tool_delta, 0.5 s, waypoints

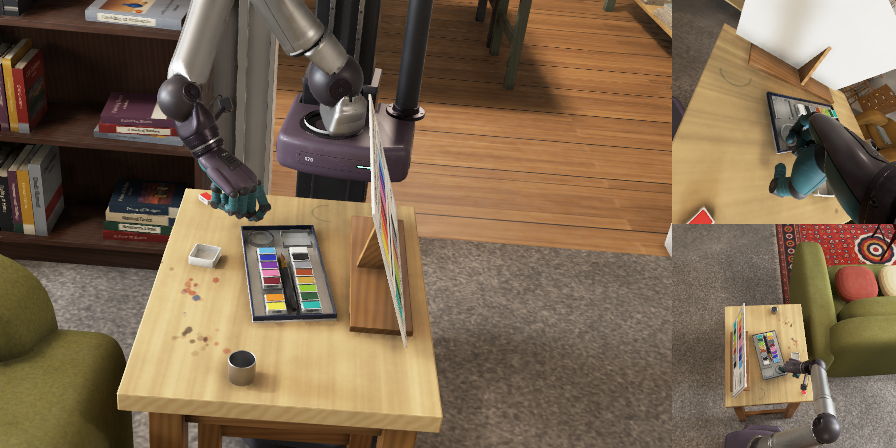R -108 793 1296, 0 100 -1, 89 0 -45, 21, tips 17 22 106, 17 72 107, 6 43 74, -10 40 66, -22 40 59. Base. Camera 818, 4 52 85, 100 -9 0

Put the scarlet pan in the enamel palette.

R554394504500500543501t500500500i500500500m500500500r500499499l500500499 B500500500
